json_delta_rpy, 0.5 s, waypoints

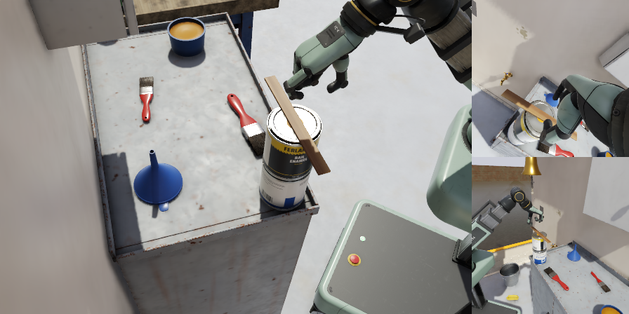R 426 313 319, 0 1 -100, 67 74 0, 29, tips 16 16 107, 16 77 107, 6 44 72, -10 40 64. Camera 291 885 877, 27 -54 -79, -88 -48 2

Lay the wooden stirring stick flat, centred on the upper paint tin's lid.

{"arm": {"position": {"x": -12.2, "y": -14.0, "z": 23.4}, "rotation": {"roll": -0.1, "pitch": 0.2, "yaw": 0.0}, "thumb": {"thumb_x": 0.0, "thumb_y": -0.5, "thumb_z": -0.1}, "index": {"index_x": 0.5, "index_y": -0.6, "index_z": -0.1}, "middle": {"middle_x": 0.0, "middle_y": -0.7, "middle_z": 1.3}, "ring": {"ring_x": -0.1, "ring_y": 0.1, "ring_z": 1.7}}}
